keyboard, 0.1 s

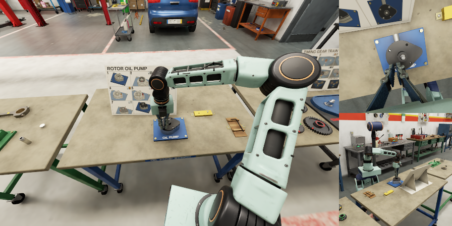R -31 518 380, 1 100 1, 99 -1 12, 9. Base. Head 12 48. Camera 602, 0 74 67, 100 0 0

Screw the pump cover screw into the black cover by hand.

> e13 x9
